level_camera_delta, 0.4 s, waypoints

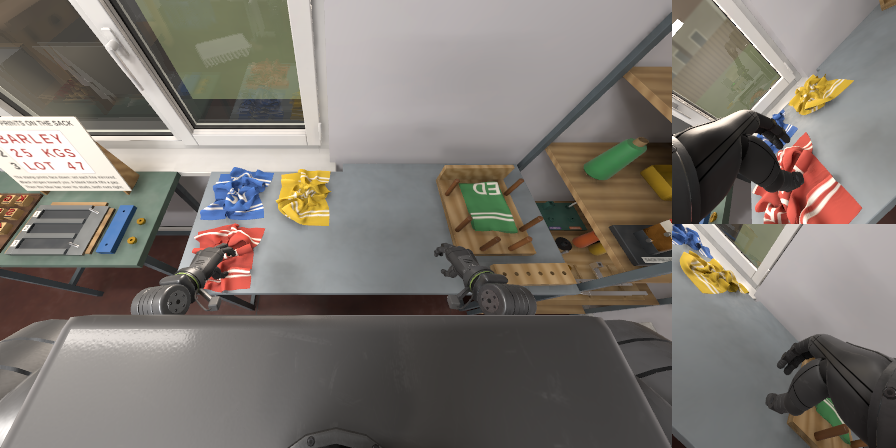R 294 601 199, -3 98 20, -13 -21 97, 35, tips 12 16 104, 20 63 105, 5 63 105, -8 34 55, -18 33 50. L -300 599 195, 3 98 20, -13 21 -97, 41, tips 12 -13 105, 20 -66 105, 5 -66 105, -8 -33 56, -18 -33 50. Base. Head 0 62. Camera 761, 0 88 47, 100 0 0

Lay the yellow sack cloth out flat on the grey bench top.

R363533589491500499502t500498500i500501500m500501500l500500500 L499501501500500500499t501500500i500501500m500500500r500500500l500500500 B500500500
